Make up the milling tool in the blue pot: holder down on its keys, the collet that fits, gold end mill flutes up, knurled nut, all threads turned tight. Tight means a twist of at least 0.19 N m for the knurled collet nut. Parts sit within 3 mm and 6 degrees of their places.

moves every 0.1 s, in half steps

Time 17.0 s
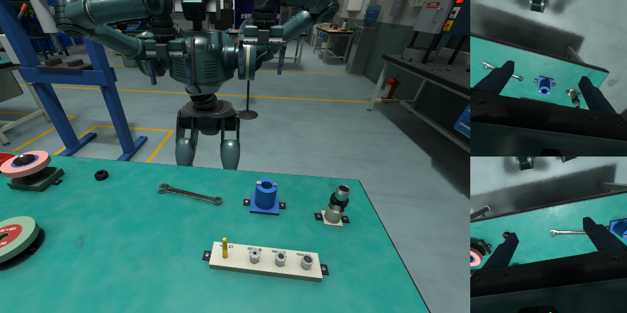C535 R447553427500600501600500491110e376508443 L521543428500600501600500492110e577498476

hold
B502502500
B507506499
B513513498
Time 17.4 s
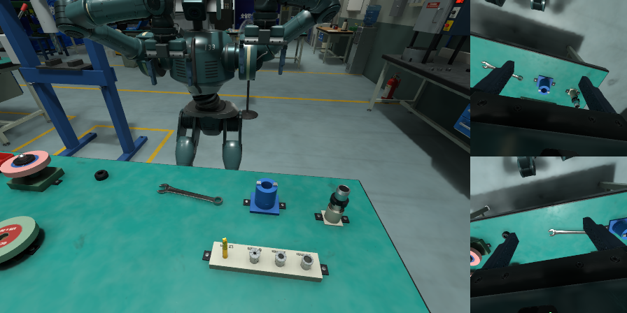C535 R448552425500600500600500491110e376508442 L522543426500600500600500492110e578498475

B520519497
B526525497
B531529496
B535533496
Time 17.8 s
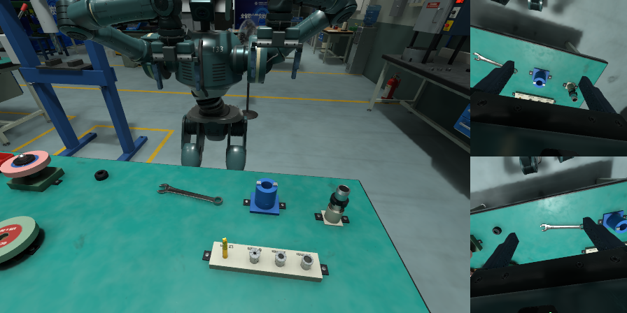C535 R456553415500600501600500490110e384508432 L529543416500600500600500491110e586498463

B538535496
B539537495
B538536495
B537535495
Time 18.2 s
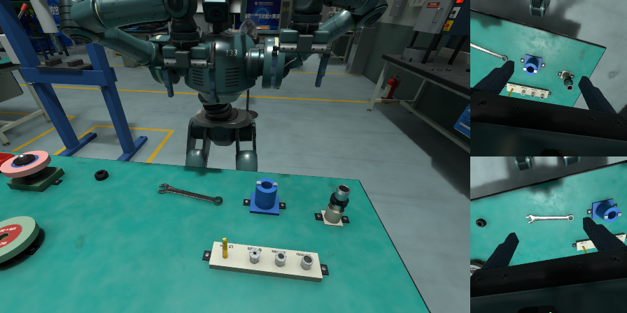C535 R468553398500600501599500489110e397508416 L542543397500600501599500490110e599498444

B534532496
B530529496
B525524497
B520518498
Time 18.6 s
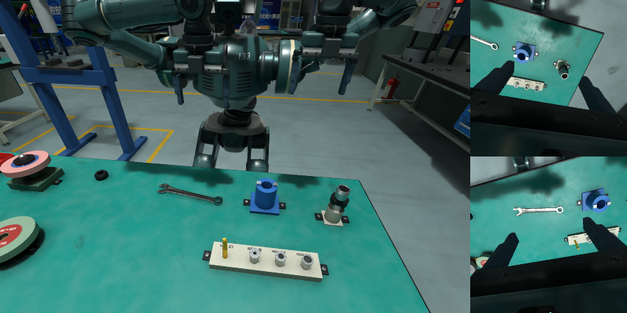C535 R478553384500600501599501488110e407508403 L552543382500600501599500489110e610498429

B513512498
B506506499
hold
hold
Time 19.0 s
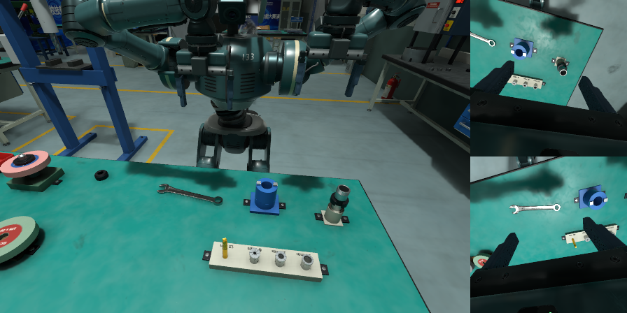C535 R481553380500600501599501488110e410508399 L554543378500600501599500488110e612498425

hold
hold
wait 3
L502500500
L510500498498498500500
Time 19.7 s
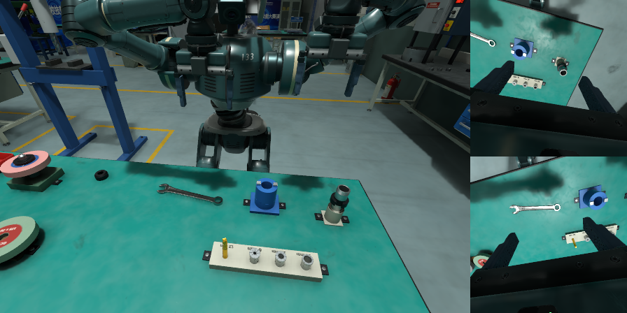C535 R481553380500600501599500488110e410508399 L554543379500600501599500488110e612498425

L522498498496494500500
L534498498496490502500e518514524
L544500497494488502500e522518532
L552502495492486504500e528526536
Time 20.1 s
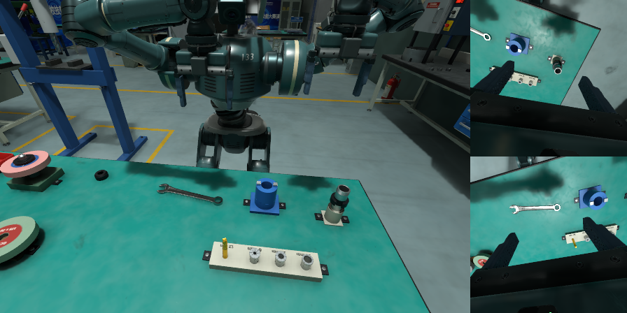C535 R481553380500600501599500488110e410508399 L559543378499600498600500493110e616501429

L560504497492484504500e532538536
L564508499494482506500e535546538
L564516501494484506500e534554536
L560522499494486508500e534562532
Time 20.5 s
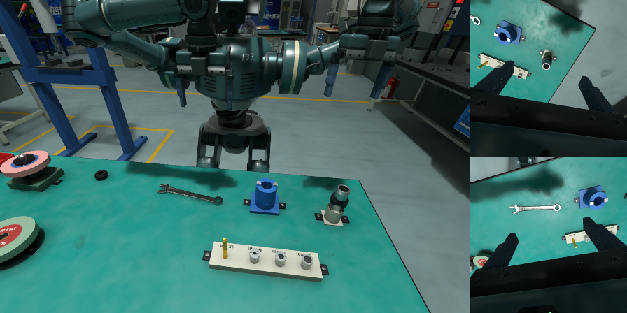C535 R481553380500600501599500488110e410508399 L573545378495600492600505506110e623510437

L552530499494488508500e532572524
L542536497496490510500e528578514
L530540494496494510500e522578504
L518540490496498508500e516576492
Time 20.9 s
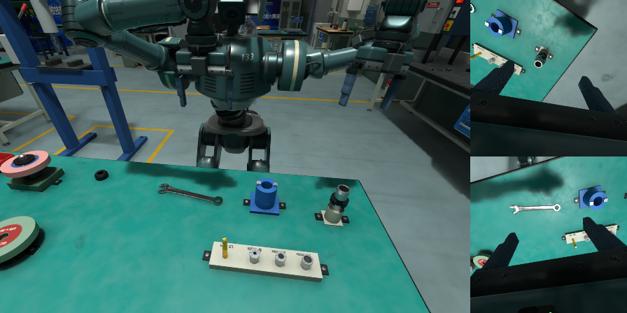C535 R481553380500600501599500488110e410508399 L582551377489599488599512512110e629526440

L506540486496502508500e510574480
L494540482498506506500e504570470
L482536478498508504500e498564464
L474530478496510502500e495556456
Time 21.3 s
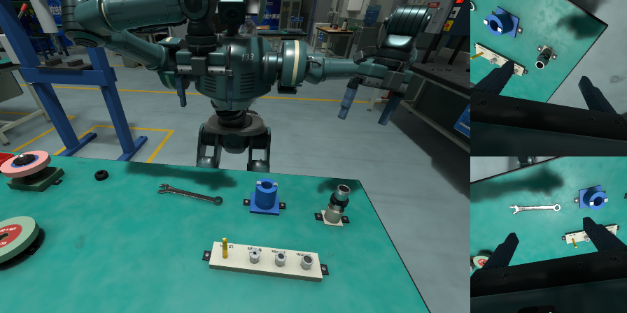C535 R481553380500600501599500488110e410508399 L582559374484598486598518510110e630541434

L470522478496512500500e491546452
L468518478496514498500e487534452
L468512478496512496500e487524456
L470508482496510498500e485518460
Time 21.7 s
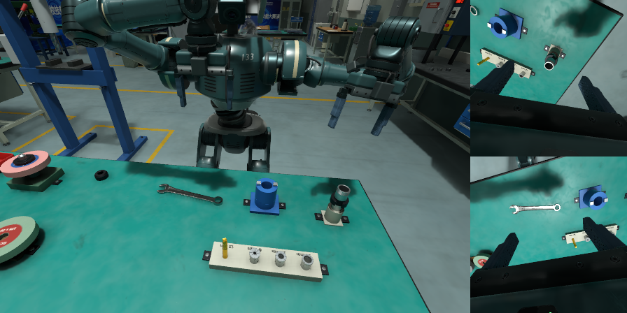C535 R481553380500600501599500488110e410508399 L576564370483597485598517500110e628549424

L474506486496510498500e488514468
L480504488496508498500e492508478
L486500492498506498500
hold
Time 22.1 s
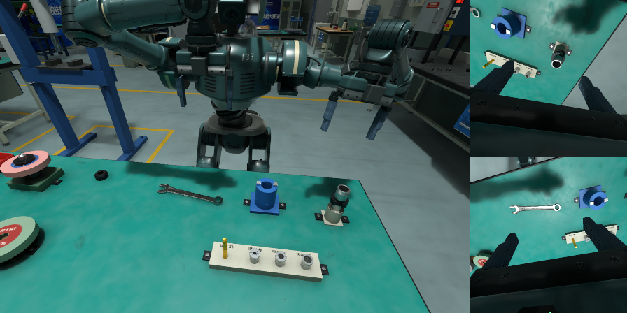C535 R481553380500600501599500488110e410508399 L570564367484597484599515493110e626551419

hold
hold
R486508502500502500460 L500502498500488498460e502492502
R466516504500502500460 L502504496502476498460
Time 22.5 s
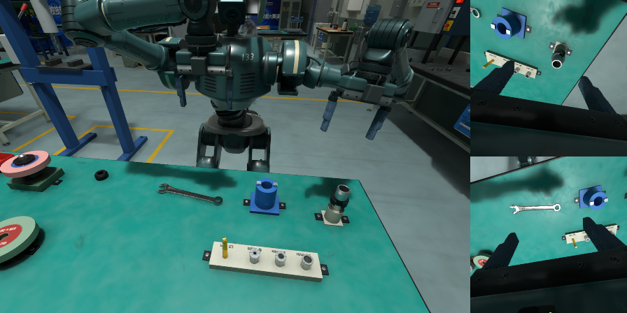C535 R480553380500600501599501487106e409508399 L570565366485597483599515496105e626551419

R438530509500504500460 L502508494504466498460
R416542513500504500500 L502512490504462498460e496498490
R402550515500504500500 L502516486504458498468e496494490
R398550515500504500500 L504520482504458498500e496494490
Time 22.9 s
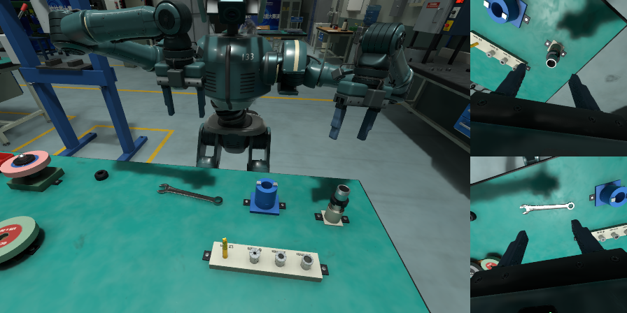C535 R464561383500600501599500485070e394515406 L571567364491598483597513522069e625550417

R398550515500504500500 L506526480506458498500
R398550515500504502500 L506530478506458498500
R396550517500506502500e427544579 L504532476506458498500
R396550517e433542587 L504534476506458498500e492508482
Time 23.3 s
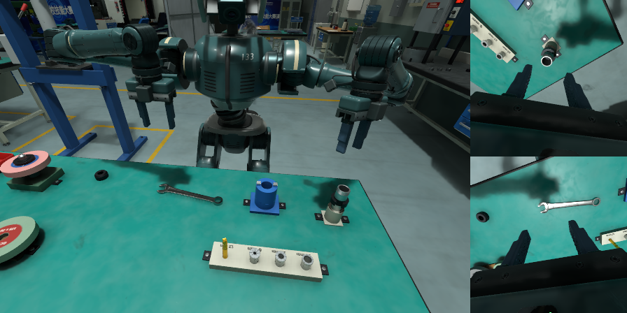C535 R443572387500600500598500481066e377524420 L572573360497599485585510551055e623552413

R396550515500504500500 L504534476506458500500e494500488
R398550515500504502500 L504534478504456500500
R398550515500506502500 L502536478504458500500
R398552517 L502538480506458502500
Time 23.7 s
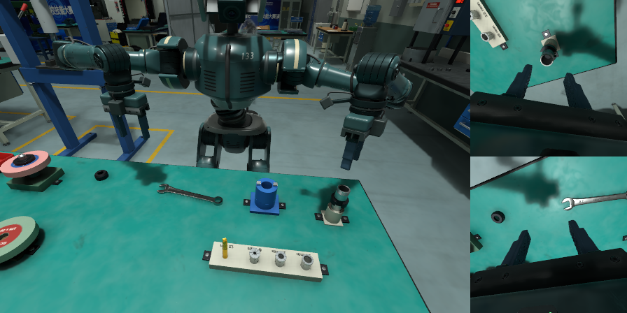C535 R422582390500600500598500479066e366534439 L572580355502599489566507575055e621553410

R396552517500504500500 L502536484506458502500
R396552517500506502500 L502534486504458502500
R400554515500506502500 L502530490504458502500
R402558515500504502500 L502526492504458502500
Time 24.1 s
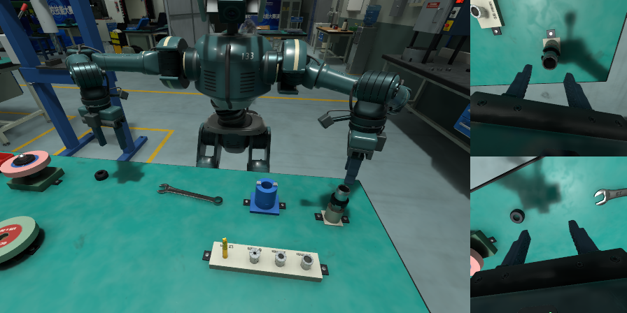C535 R401593394500600501597500475066e363541458 L573587352503600493540505592055e620556408

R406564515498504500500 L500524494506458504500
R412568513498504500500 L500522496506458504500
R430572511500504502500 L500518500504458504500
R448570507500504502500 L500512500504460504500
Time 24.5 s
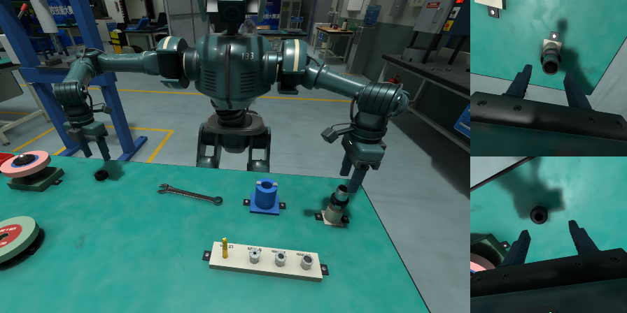C535 R385606397501600500596499473066e363544468 L573591351502600498514502599055e619557407

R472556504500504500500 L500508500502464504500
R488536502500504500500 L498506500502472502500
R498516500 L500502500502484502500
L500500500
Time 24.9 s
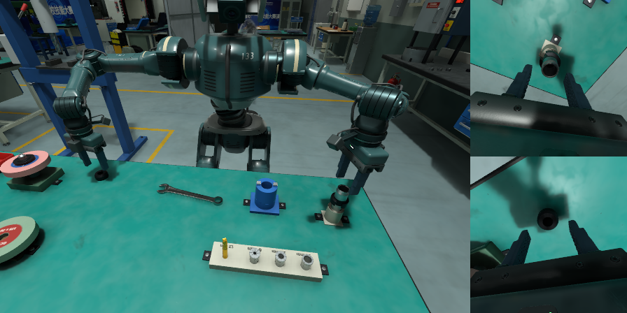C535 R379616398500600500595500470066e363544468 L573593351500600500490500599055e619558407

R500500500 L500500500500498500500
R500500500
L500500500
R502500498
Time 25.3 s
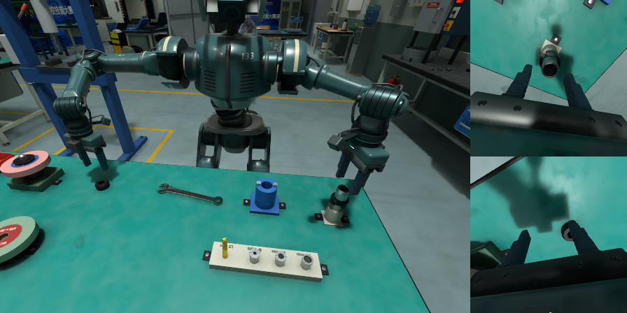C535 R379616398500600500595500470066e363544468 L573593351500600500489500599055e618558407

R508498486500496500500
R518494472500494500500
R529494456500490500500
R533496448498488500500
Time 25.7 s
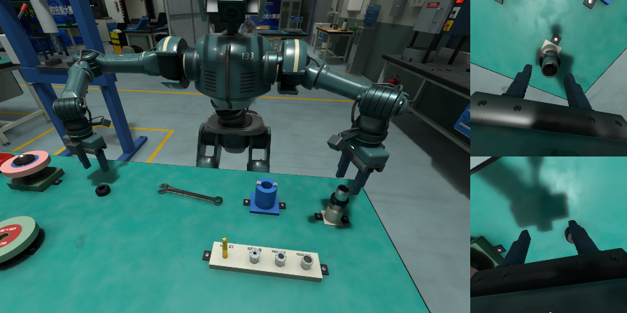C535 R382615392500600500597500474066e363544462 L573593351500600500489500599055e619558407

R527502456498490500500
R518508472500492500500
R508506488
hold
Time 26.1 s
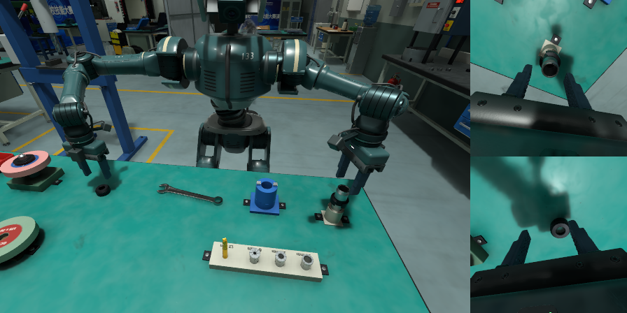C535 R387616386500600500598500480066e363544454 L573593351500600500489500599055e619558407

R500500500
hold
L500502500
R506504492 L500508500
R512510482 L500516502
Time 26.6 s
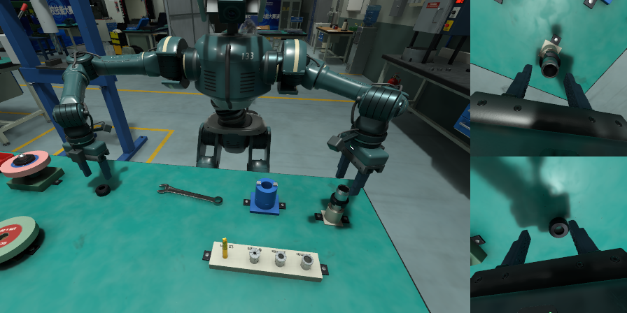C535 R387617385500600500598500480066e363544454 L573594351500600500489500599055e619558407

R516524470e503498458 L502528502
R518536466e505500452 L502536502
R514542474e507502462 L502536504e506504510
R506542490 L500530502
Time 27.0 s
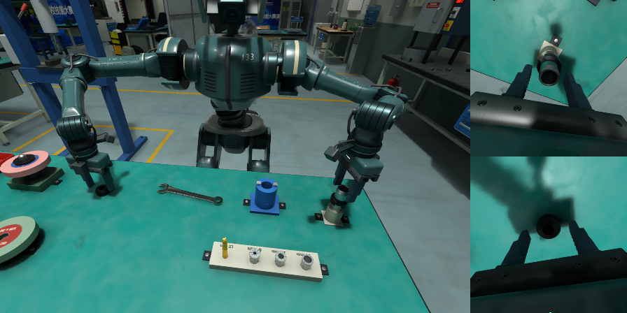C535 R390624379500600500598500480066e364544445 L573601352500600500489500599055e619560409

R502532498 L500518502
R500520500500500498500 L500514502
R500508500
hold
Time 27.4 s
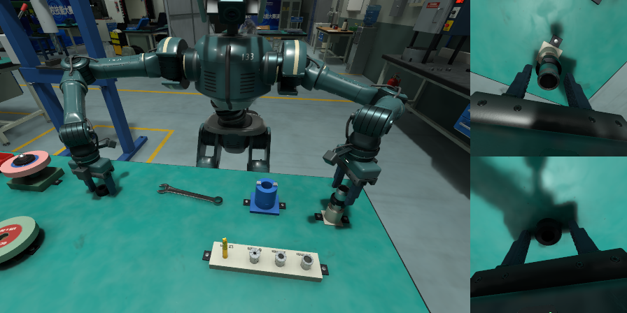C535 R390628379500600500598500480066e365545444 L573603352500600500489500599055e620560410

hold
R500500500500500500464 L500500500500500500464
hold
hold
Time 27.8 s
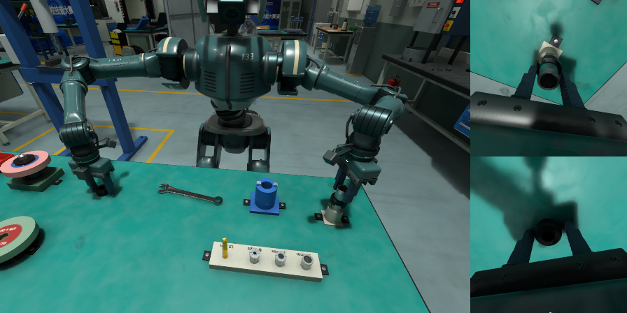C535 R390628379501600500598500480049e365545444 L573603352500600500489500599035e620560410

hold
hold
hold
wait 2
R500488500500492500500 L500486500500512500500
